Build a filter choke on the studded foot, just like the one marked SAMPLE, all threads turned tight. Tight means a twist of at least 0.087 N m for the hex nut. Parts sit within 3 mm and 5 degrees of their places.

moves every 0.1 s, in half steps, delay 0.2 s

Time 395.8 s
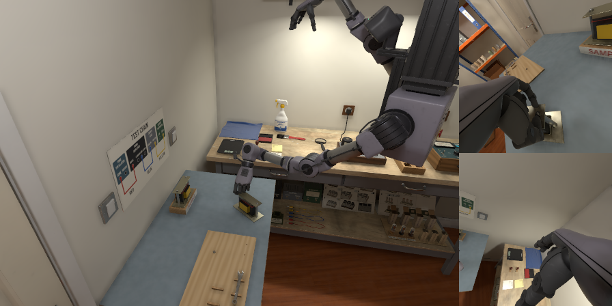C530 R585533598500600500426500567096t515488623i526605624m505606625r484606622l460602603e654542556 L510718524500600500538500592006t515468608i522439610m505457574r489460566l473462559e589665505

L500500500500506500500t500497500i499505500
L498500501500506500500t500497500i499505500
L500500500500510500500t500497500i499506500
L500500500500520500500t501499499i500502499
L500502500500534500500t501495496i499506495m500500498r500500498l500500498
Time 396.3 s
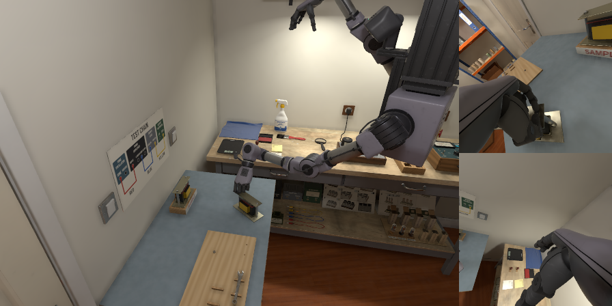C530 R585533598500600500426500567096t515488623i526605624m505606625r484606622l460602603e654542556 L509717524500600500543500590000t515465609i522445610m505457574r489460566l473462559e590666504

L498502501502564499500t502490494i499509493m500500497r500500497
L497502499502594499500t502489494i499510493m500500497l500500497
L497500499500614500500t502488494i499511493m500500497r500500497
L496500500499616503500m500500497r500500497l500500498
L496500500501616502500m500500497l500500498
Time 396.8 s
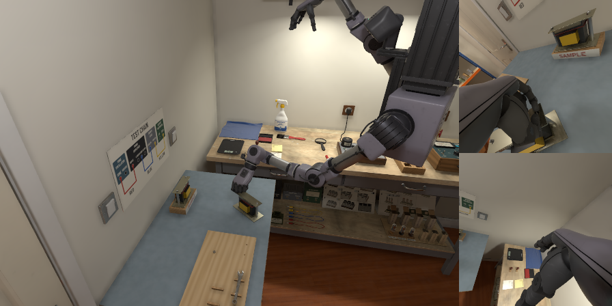C530 R585533598500600500426500567096t515488623i526605624m505606625r484606622l460602603e654542556 L509718524501600500589499545000t515465608i521446610m505456571r489460563l473462557e599679492

L497500502500616500500m500500497r500500497l500500498
L497500502500616500500
L497500502502616499500t503489494m500500497r500499497l500499498
L497500502502616499500
L498500504502616499500m500500497r500499498l500499498
